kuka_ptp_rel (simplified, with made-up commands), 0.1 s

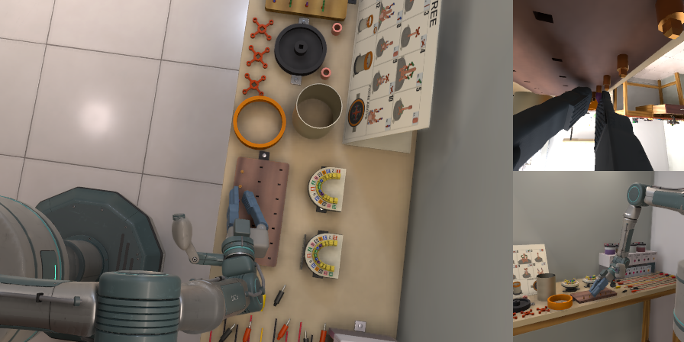R joints -5 70 97 -104 -58 29, 520 243 35, -14 81 -57, -98 -4 18, 11. Torso joints 380. Base. Camera 559 135 1301, 0 13 -99, 99 13 1

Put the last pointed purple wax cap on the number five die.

PTP_REL {A1 0.04, A2 0.05, A3 -0.08, A4 -0.10, A5 -0.04, A6 0.08}
GRIP(7.0)
